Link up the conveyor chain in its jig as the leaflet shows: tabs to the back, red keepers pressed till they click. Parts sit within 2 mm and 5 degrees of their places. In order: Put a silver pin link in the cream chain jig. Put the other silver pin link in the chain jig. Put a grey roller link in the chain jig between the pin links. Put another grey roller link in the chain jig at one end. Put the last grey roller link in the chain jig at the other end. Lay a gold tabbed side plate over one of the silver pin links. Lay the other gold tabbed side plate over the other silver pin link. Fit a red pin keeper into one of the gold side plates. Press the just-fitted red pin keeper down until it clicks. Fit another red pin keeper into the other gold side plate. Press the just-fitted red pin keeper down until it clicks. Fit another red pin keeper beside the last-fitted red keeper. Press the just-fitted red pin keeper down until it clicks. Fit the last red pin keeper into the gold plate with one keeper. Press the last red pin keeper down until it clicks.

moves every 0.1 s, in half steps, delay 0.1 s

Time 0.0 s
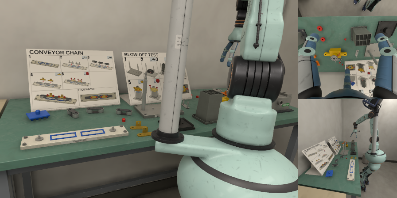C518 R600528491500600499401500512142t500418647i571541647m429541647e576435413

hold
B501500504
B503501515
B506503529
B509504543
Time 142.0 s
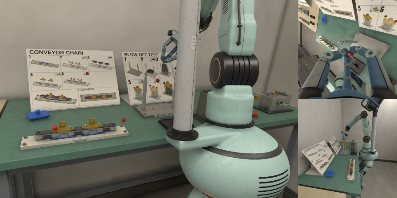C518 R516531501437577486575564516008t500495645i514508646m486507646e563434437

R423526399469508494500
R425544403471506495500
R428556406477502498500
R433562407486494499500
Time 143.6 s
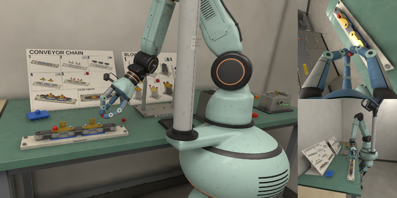C518 R463575427444570455555571543008t500495645i514507646m486507646e525448448

hold
R498502499
hold
hold
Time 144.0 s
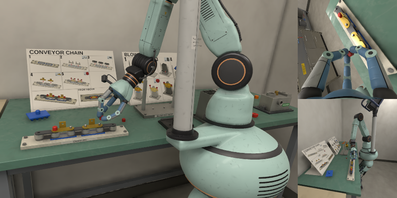C518 R463576426444570456555571544008t500495645i514507646m486507646e524449448

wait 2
R494500511
R489500522
R488504523
R488508519
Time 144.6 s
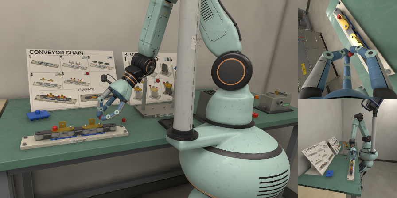C518 R461576429444570455555571544008t500495645i514507646m486507646e523450450

R492512511
R496514505
R499516502502500501500
R500516500
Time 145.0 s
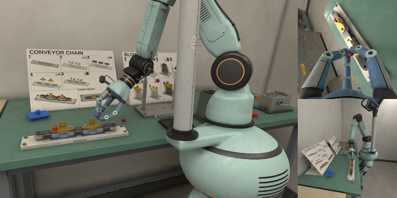C518 R460578431444570455555571544008t500495645i514507646m486507646e520452452

R500516500
R502516501
R502514501
R500512500i493499497
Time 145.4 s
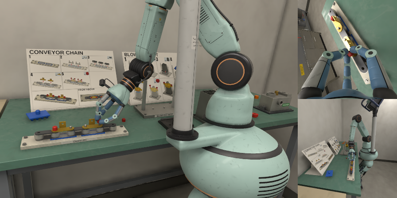C518 R460582431444570456554571544008t500495645i514507646m486507646e518454453

R500508500
hold
hold
Rt500501499i495499498m505499498
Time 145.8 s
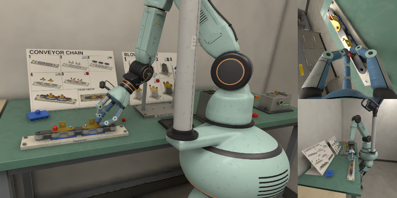C518 R460583431444570456554571544008t500495645i514508646m486507646e517455453

Ri498500500m502500500
Rt500499500i501501500m499501500
Rt500497500i503502500m497502500
Rt500495500i504503499m496503499
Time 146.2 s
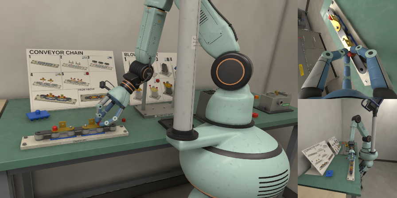C518 R460583431444570456554571544011t500494645i515508646m485507646e517455453

Rt500485501i509505500m491506500
Ri505503500m495504500
Ri501501501m499501501
R500498500
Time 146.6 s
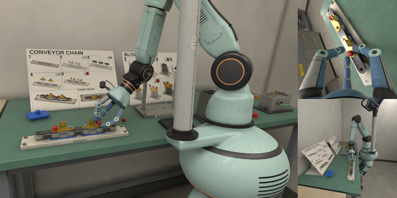C518 R460583431444570456554571544029t500481646i521512646m479512646e517455453

R500486500t500498500
R500474500m501500500
R500468500509492502500
R498468499519480504500
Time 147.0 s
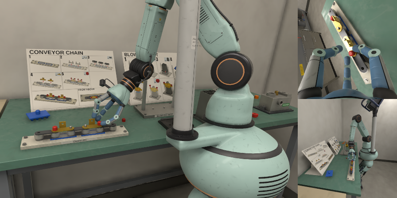C518 R460580431444570456554571545030t500477646i520512647m480511647e521451451

R498476496532466507500
R500484497544454508500
R498490499548448509500
R498494499547444508500
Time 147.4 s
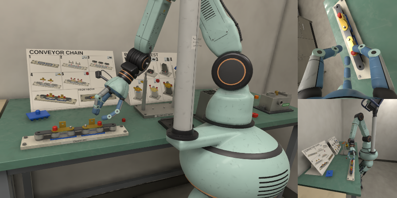C518 R460575431452579462533557575030t500477646i520512647m480511647e526446445

R500494497545440507500
R498496496542440504500
R497496498540440503500
R498498499540438500500
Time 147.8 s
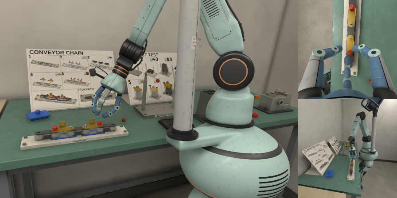C518 R460574431462587469497532595030t500477646i520512647m480511647e527445441

R500500497537436498500
R500500497535434497500
R498500499534432495500
R498500499529434495500
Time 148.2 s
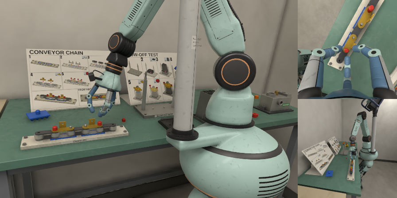C518 R460574431477595481446503584030t500477646i520512647m480511647e526444437

R500502497527434491500
R498502499526432489500
R498504499522432487500
R498508499520436487500
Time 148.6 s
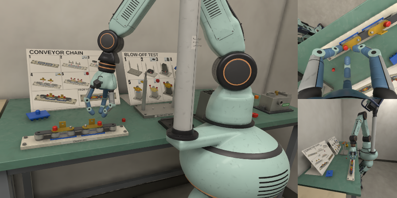C518 R460575431490599492411495546030t500477646i520512647m480511647e522446434

R498512499514448488500
R501518498510462490500
R500520500505480496500
R500520500501494498500
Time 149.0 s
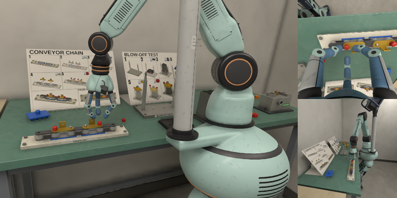C518 R460578431500600500401500512030t500477646i520512647m480511647e517449432

R500512500
R500506500
hold
hold
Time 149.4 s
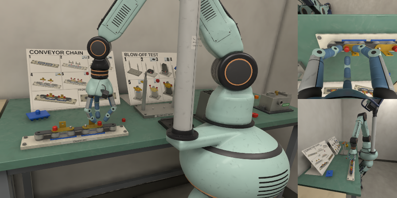C518 R460580431500600500401500511030t500477646i520512647m480511647e515450432

Rt500504500i496497500m504498500
hold
Rt500504500i496497500m504497500
Rt500504500i495497500m504497500
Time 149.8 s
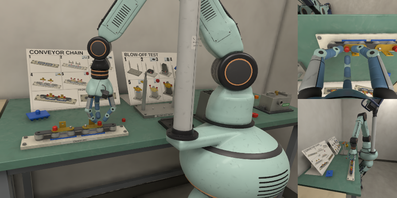C518 R460580431500600500401500511022t500481646i516509647m484510647e515450432

Rt500504500i495498500m504497500
Rt500504500i495498500m505498500
Rt500504501i495497500m505498500
Rt500504501i495497500m505498500
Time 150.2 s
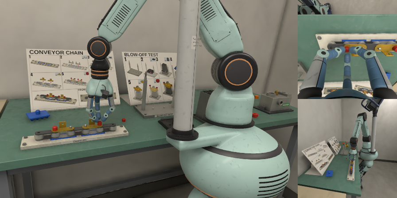C518 R460580431500600500401500511011t500486647i511507647m489507647e515450432

Rt500505500i495497500m505497500
Rt500506500i495497500m505497500
Rt500506500i496497500m505497500
Rt500505499
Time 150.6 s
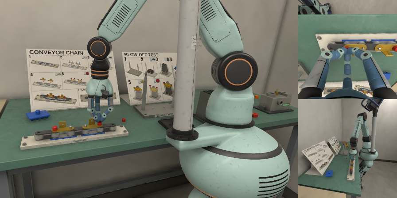C518 R460580431500600500401500511000t500492648i507504648m493504648e515450432

Rt500505497i492496496m507496496
R500504500t500505497i493496496
R500510500i492496496m507496496
R500512500t500505498i493496496
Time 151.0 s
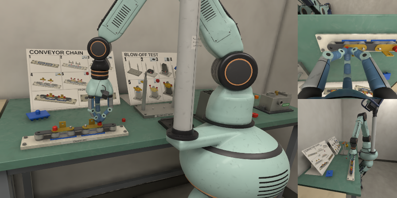C518 R460581431500600500401500511000t500492647i506503648m494503647e515450432

R501514498m507496497
R501518498
R501520498m506497497
Ri493497496
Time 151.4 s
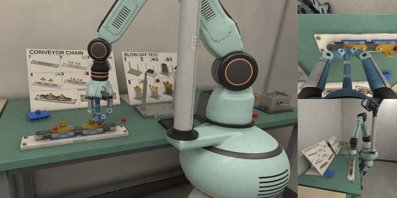C518 R460581431499600500401499511000t500492648i507503648m495502646e514451432

Rt500510495i488494493m510495495
Rt500519489i476487483m522488486
Rt500527482i467482471m531483475
R502516497
R502510497t500517488i477488480m521488483
R504502498t500500496i496498493m503499496
R504500498t500488500i510507499m489507501
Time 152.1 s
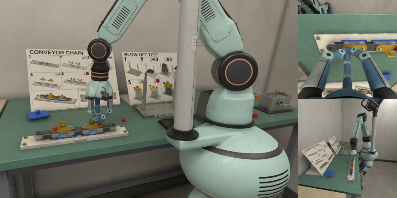C518 R460581431500600500401500511000t500493646i506503647m495502645e514450432

R501498498t500488501i511507501m488508502
R500498500i510507502m489507502
R499504502
R499510502
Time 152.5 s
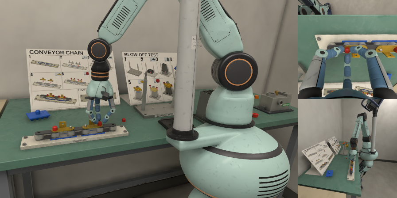C518 R460581431500600500401500511021t500481647i516509647m484509646e514451432

R500512500t500499500
R500512500
R500512500
hold
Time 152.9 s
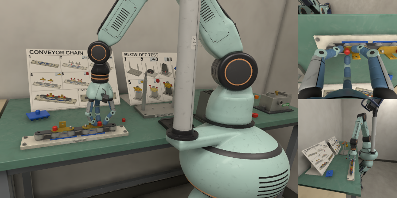C518 R460584431500600500401500511025t500480647i517510647m482510646e513452432

hold
hold
Rt500505500i496497500m504498500
hold
Rt500505500i495497500m504498500
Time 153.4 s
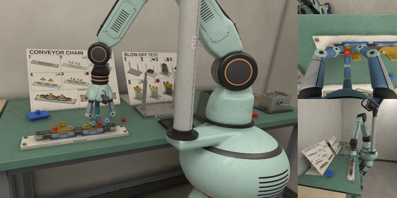C518 R460584431500600500401500511020t500482647i516509647m484509647e512452433

Rt500505500i495497500m500499500
Rt500505500i495497500
Rt500501500i495497500
Rt500502499i498499499m502499499
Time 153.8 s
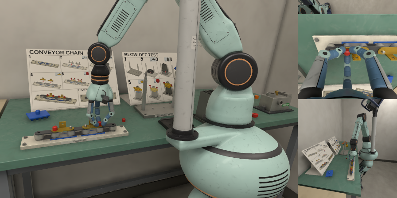C518 R460584431500600500401500511013t500486648i511506647m484509647e513452432

Rt500506497i494497496m508496497
R500502500t500510495i490494493m512493494
Rt500511495i488493493m513492493
R500498500t500511495
R500496500
R500496500t500510495
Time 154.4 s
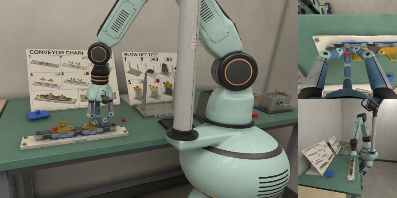C518 R460584431500600500401500511010t500488647i509505646m486508646e513452432

hold
R500496500
hold
hold
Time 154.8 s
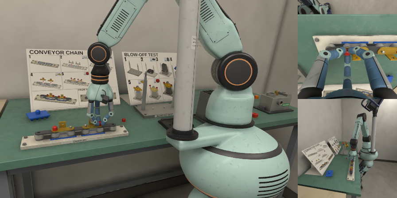C518 R460584431500600500401500511010t500488647i510505646m486509647e513452432

hold
R500496500
R500494500
hold
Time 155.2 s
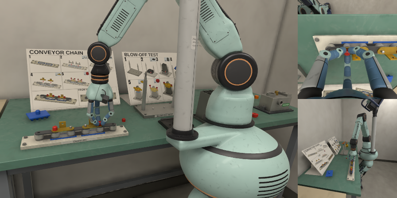C518 R460584431500600500401500511010t500488647i510505646m486509647e513452432

hold
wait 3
R500500500i488494493m512491493
R500504500
hold
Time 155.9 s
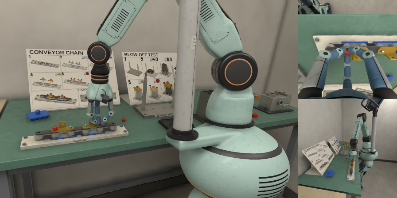C518 R460584431500600500401500511010t500488647i509505646m486508647e513452432

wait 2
Rt500508496i492496495m510493495
Rt500503499i497499499m503498499
Rt500499500i501501500m499501500
Rt500497500i503502500m497502500
Rt500495499i504502499m496502499
Rt500490499i509505499m493504499
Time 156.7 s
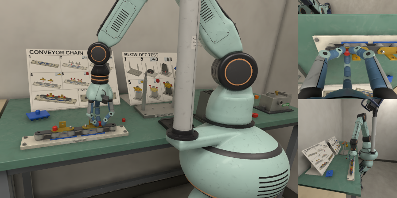C518 R460584431500600500401500511014t500486647i511506647m484509647e513452432

Rt500492500i508505500m496502500
Rt500496500m499501500
hold
hold
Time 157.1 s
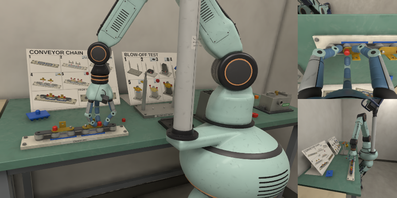C518 R460584431500600500401500511030t500477647i519511646m479512646e513452432

R500484500
R498464503500502500500
R490440520500510500500
R477424540500524500500
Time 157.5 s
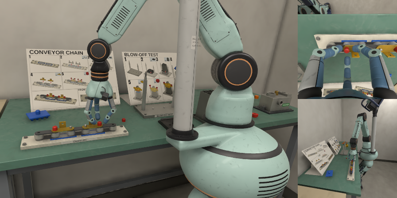C518 R460579431500600500401500513030t500477647i520512646m480512646e517449433

R457428567500540500500
R445442589500552500500
R448446601500554500500
R462444604500550500500
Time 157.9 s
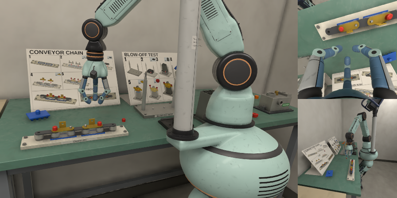C518 R450564447500600500410500543030t500477646i520512646m480512646e519449439

R502440600500534500500
R544440591501514498500
R576442575503498500500
R599448562502484501500
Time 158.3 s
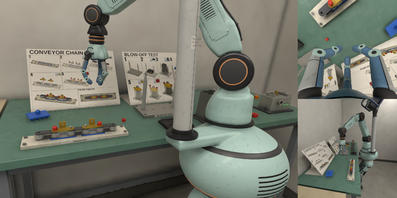C518 R452552466500600499421500561030t500477646i520512646m480512646e524447443

R609454548500474500500
R614460538501468498500
R620464533502464497500
R621468529502464497500
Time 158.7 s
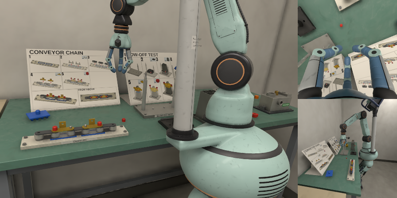C518 R475542478499600499412499547030t500477646i520512646m480512646e543438441

R624472529501464498500
R624476531501464498500
R623482533501464498500
R626488533502464497500
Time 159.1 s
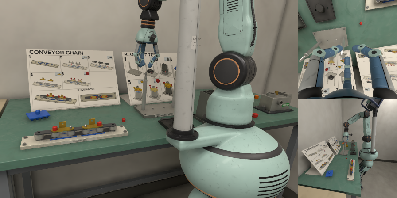C518 R505535485499600500402499519030t500477646i520512646m480512646e564433431

R626494533501466496500
R627500534501466496500
R626508535502468497500
R622516537502470497500
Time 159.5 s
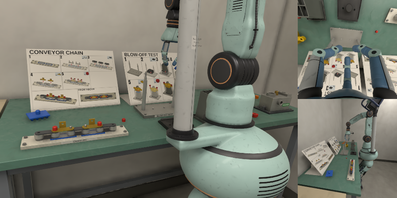C518 R529533492499600500400499497030t500477646i520512646m480512646e568432424

R624524539501470496500
R621530539501472496500
R618538536501476496500
R618544536502478497500
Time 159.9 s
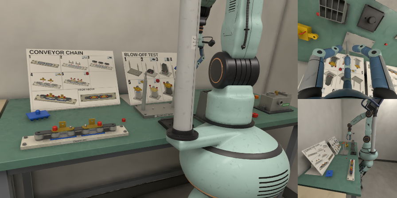C518 R558539500499600500404499474030t500477646i520512646m480512646e565432427

R615550537502480497500
R613558536501482496500
R607568531501486496500
R598578526
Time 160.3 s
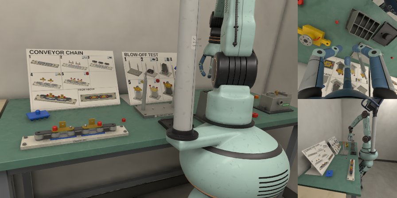C518 R583550508499600499408499461030t500477646i520512646m480512646e568435443

R579596515501504498500
R552608504501514498500
R529604495501520496500
R513592490501522496500
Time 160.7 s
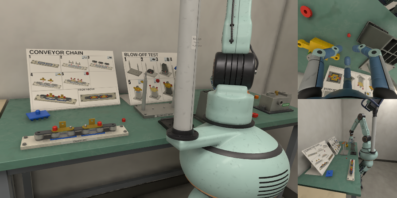C518 R598571510499600499406499466030t500477646i520512646m480512646e576442461

R504566491501516498500
R500540493501510498500
R500520497501506498500
R500508500
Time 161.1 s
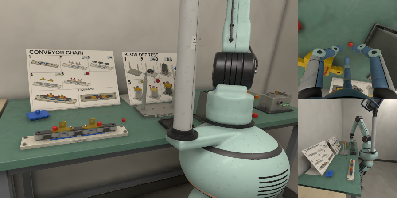C518 R599583509500600500403500476030t500477646i520512646m480512646e578446468

R500502500
hold
hold
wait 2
R494508498499488504500t500502499i498499499m502499499
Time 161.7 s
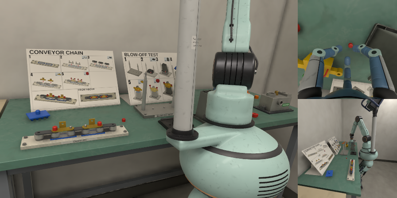C518 R599584509500600500403500477030t500477646i520512646m480512646e578446468

R488520496497478508500t500506498i493496497m507496497
R488534496497476508500t500502499i498499499m502499499
R491542498498482506500t500505499i494496498m506496498
R496540499499490504500t500497501i504502502m496502502
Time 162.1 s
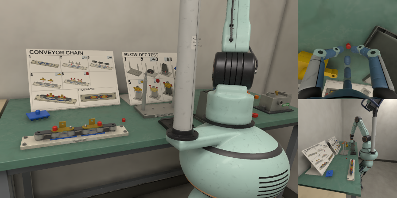C518 R597589508496600498407495463022t500481645i516509644m484510644e581450474

R498532499t500501500i498499500m502499500
R498518499t500497501i504502502m497502502
R500506500t500498501
R500502500
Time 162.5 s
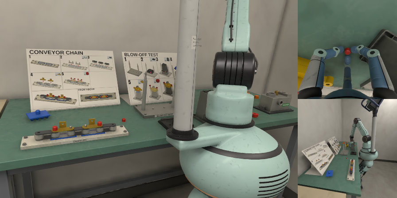C518 R596594508494600497408494461023t500481645i517510646m483510646e582453477

Rt500497502
Rt500496502
hold
Rt500495502
Rt500494502
Rt500501501i496498500m504498500
Rt500503501
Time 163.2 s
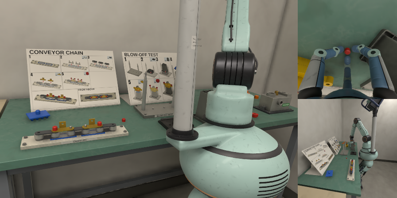C518 R596594508495600498408494461024t500481646i518510646m482510646e582453477

Ri496498500m504498500
Rt500504500i496498500m504497500
Rt500504500i496498500m504497500
Rt500504500i496498500m504497500
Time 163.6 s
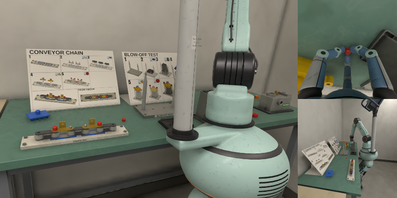C518 R597594508495600498408494461014t500485646i513508647m487507647e582453477

Rt500499500i499499499m501499499
Rt500505497i492495495m508495495
Rt500510495i485491491m515492491
Rt500514493i482490489m518490489
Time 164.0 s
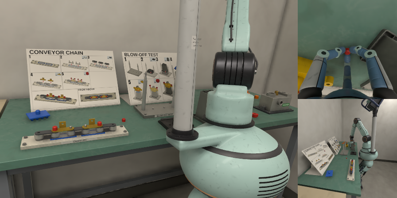C518 R596594508495600498408494461011t500486646i512507646m488506646e582453477

hold
hold
R500484500
R500462500500502500500
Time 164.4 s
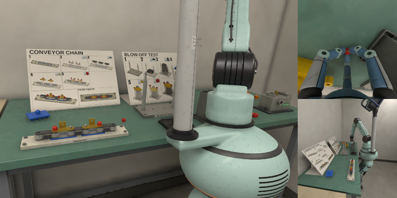C518 R596593508494600498408494461010t500487645i512507646m489506646e581452476

R498428503500514500500
R497398508497530500500
R496380512497546500500
R489376512497558500500
